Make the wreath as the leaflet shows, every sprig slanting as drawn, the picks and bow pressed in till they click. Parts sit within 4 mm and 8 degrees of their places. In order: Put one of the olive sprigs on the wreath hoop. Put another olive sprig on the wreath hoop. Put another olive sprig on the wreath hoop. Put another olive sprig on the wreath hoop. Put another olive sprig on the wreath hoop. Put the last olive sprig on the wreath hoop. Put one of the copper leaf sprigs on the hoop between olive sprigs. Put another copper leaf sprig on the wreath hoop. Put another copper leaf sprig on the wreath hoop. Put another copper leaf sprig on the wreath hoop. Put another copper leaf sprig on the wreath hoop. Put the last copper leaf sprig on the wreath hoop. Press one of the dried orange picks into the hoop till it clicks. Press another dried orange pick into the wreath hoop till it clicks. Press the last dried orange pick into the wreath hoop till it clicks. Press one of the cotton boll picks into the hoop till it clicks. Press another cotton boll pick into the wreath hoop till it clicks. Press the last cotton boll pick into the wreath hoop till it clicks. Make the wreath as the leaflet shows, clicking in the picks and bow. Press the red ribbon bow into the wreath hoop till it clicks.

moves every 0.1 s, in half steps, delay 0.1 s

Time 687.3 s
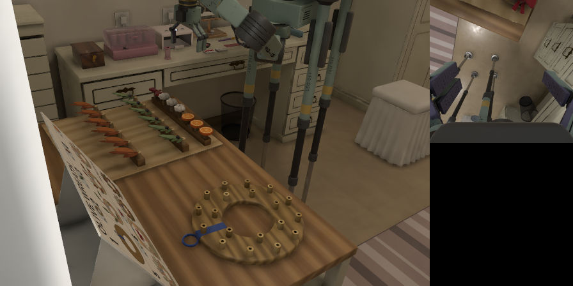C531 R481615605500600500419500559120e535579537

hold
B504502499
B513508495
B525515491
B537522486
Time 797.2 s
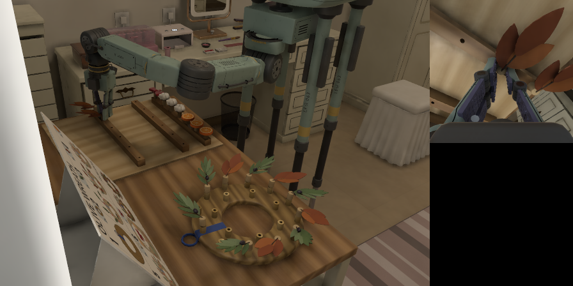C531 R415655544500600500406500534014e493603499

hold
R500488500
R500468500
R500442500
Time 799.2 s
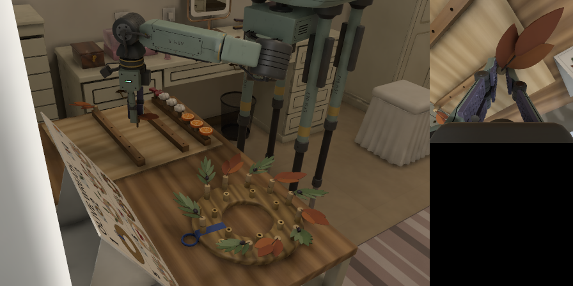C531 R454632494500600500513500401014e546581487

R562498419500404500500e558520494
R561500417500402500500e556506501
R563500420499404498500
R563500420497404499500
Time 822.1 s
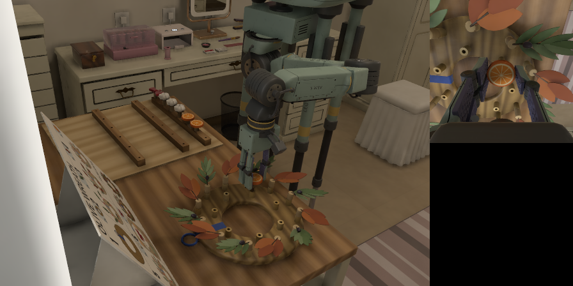C531 R533648452500600500584500554041e606597504

hold
hold
R500514500
R500528500
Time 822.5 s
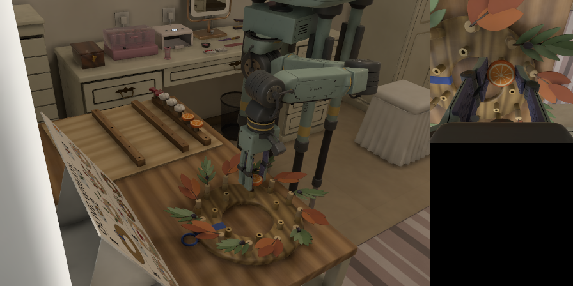C531 R533649452500600500584500554041e606598504

R502530499
R500522500
R500522500
R500520500
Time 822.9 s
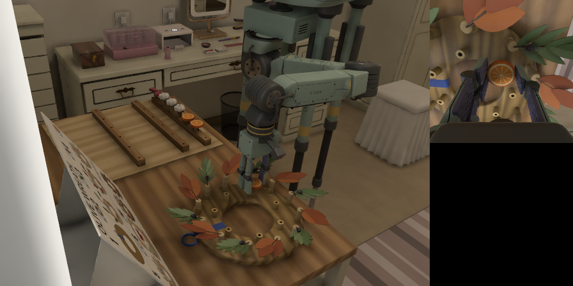C531 R534652452500600499584500554041e607599504

R500510500
R500500500
R500496500
R500492500
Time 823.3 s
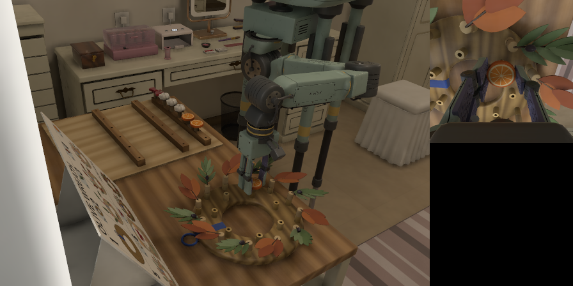C531 R534652452500600499584500554041e607599504

hold
hold
hold
R500500500
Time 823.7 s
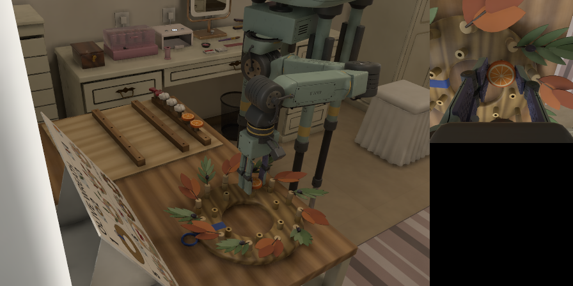C531 R534652452500600500584500554041e607599504

R500504500
hold
hold
R500502500500500500510
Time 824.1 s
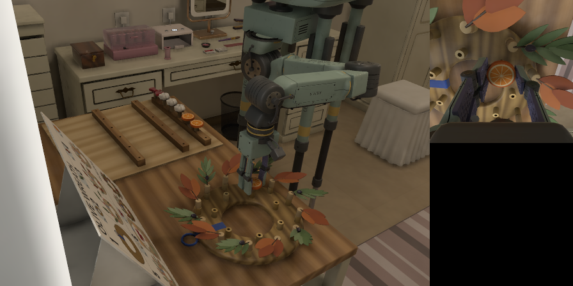C531 R534652452500600500584500554041e607599504

R500502500500500500506
hold
hold
R500490500
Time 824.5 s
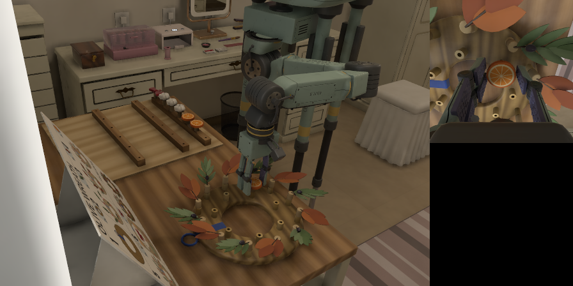C531 R534652452500600500584500554047e607599504

R500470500
R500440500
R500410500e487464501
R489412522500502500500
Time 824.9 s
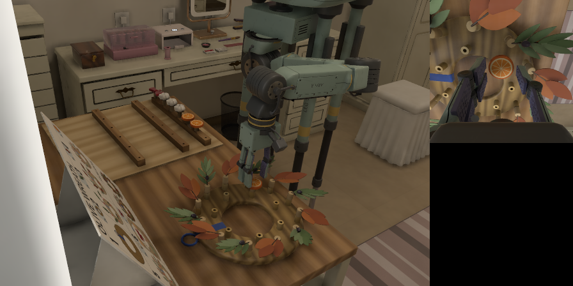C531 R534641452500600499584500554047e606594505

R468448560502504499500
R451484596502506499500
R442498612500510500500
R439500620500512500500
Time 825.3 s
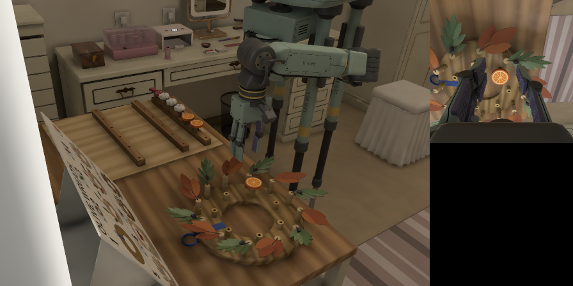C531 R525634469500600499587500550047e605589507

R439502620502512499500
R438502618503512501500
R439502620503512501500e468482481
R439500620503512501500
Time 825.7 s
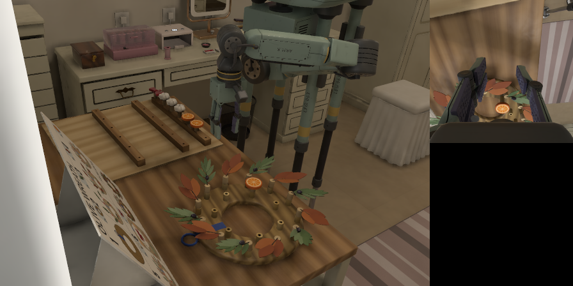C531 R512634494500600499591500542047e601584505

R437500621503512501500e443474471
R435504622503512501500e426496452
R439510620503512501500e412500448
R447522604503510501500e406514445
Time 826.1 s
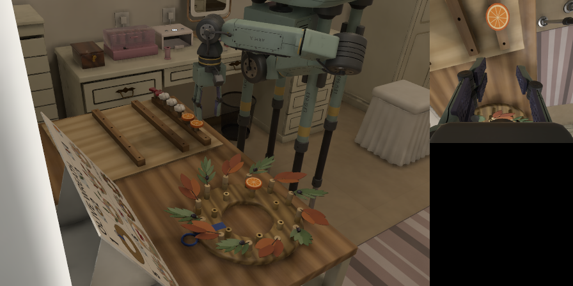C531 R499634520500600499594500534047e586581496

R463536573503508501500e424522457
R477536544503506501500e454520471
hold
R498504505
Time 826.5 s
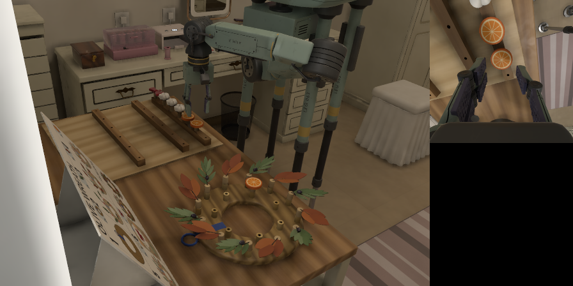C531 R494640530500600499595500530047e574583490

hold
hold
R500524500500500500506
R500548500
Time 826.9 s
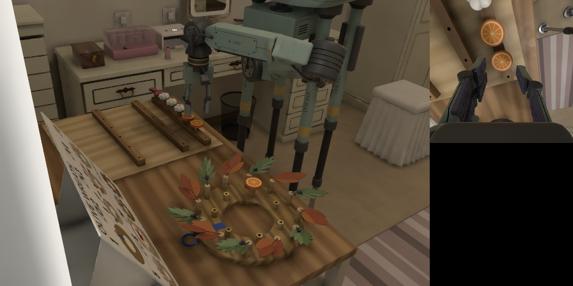C531 R494642530500600500595500530048e574584490

R500554500
R501546502
R501532502
R502518499
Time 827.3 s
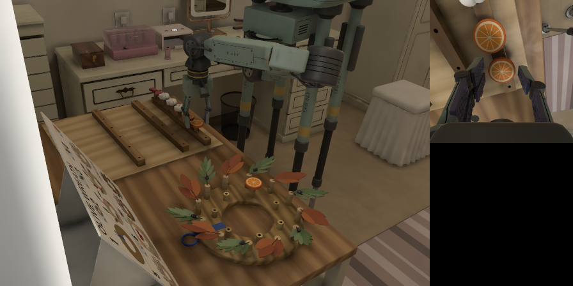C531 R494652531500600500595500530053e573586489

R500508500
hold
hold
hold
R500500500500500500460
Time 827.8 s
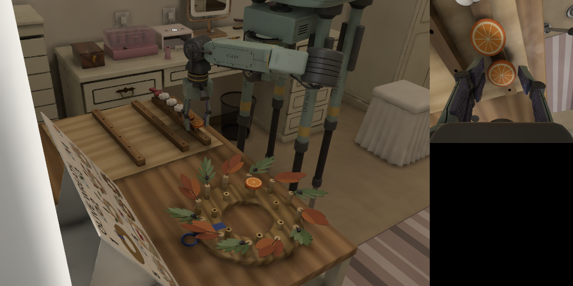C531 R494653531500600500595500530053e574587489

R500500500500500500460
R500500500500500500460
R499500498500500500460
R499500498500500500490
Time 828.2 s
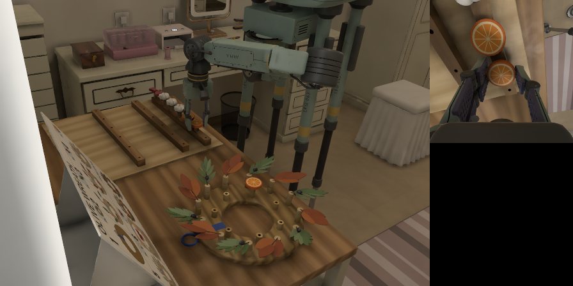C531 R494653531500600500595500530042e574587489

R500500500500500500490
R500500500500500500490
hold
R500488500
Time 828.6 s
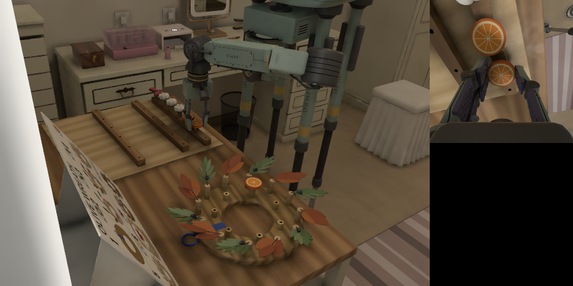C531 R494653531500600500595500530041e574587489

R500468500
R500444500
R500424500e506478510
R507418484e515488511
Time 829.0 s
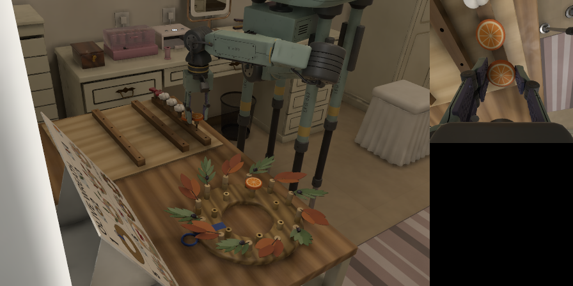C531 R494642530500600500595500530041e575583491

R517422456
R525446425502502499500
R536470397500504500500
R540490380499504498500
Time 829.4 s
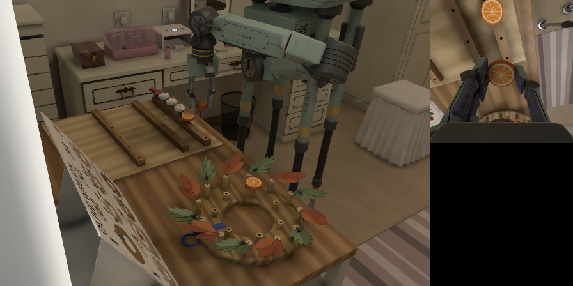C531 R499630516499600500596501528041e585587493

R543498377499504498500e558514526
R544500374497504499500e550506527
R546500373497506499500e543490530
R545502372497506499500e529490523
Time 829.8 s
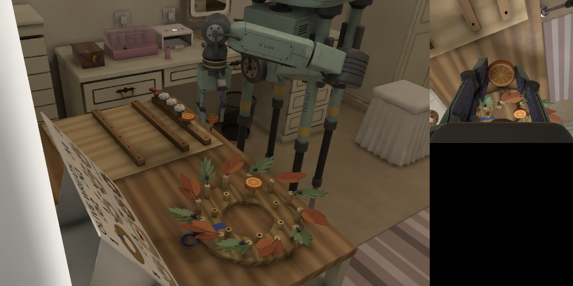C531 R507629491500600501597500525041e595589498

R545502372497504499500
R544502376497504499500
R543502377497504499500e497500499
R544502374497504499500e489482500
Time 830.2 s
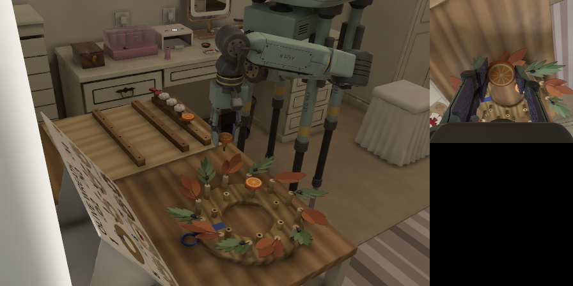C531 R516629464500600501598500522041e597590499

R545502372497506499500
R544502374
R543502372497504499500
R544502374497504499500
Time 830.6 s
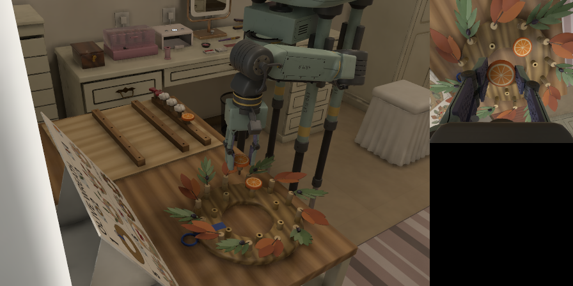C531 R525629438499600501598500519041e591589496

R544504374497506499500
R540508386
R532514409495504498500
R520516444
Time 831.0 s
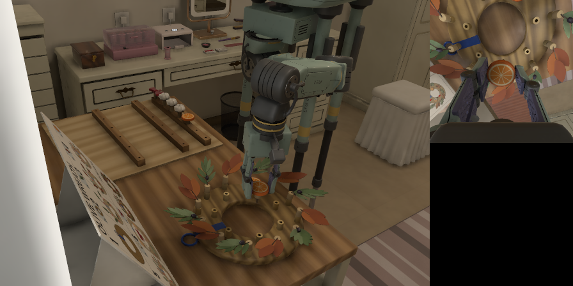C531 R533631415499600501599500516041e579591489

R509510475497502499500
hold
hold
hold
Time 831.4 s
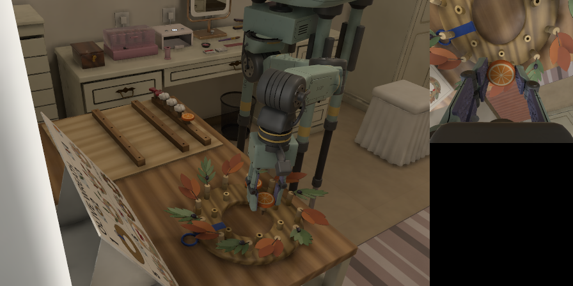C531 R534632412500600500599500515041e578592488

R499538498
R499574498
R500576500
R500550500
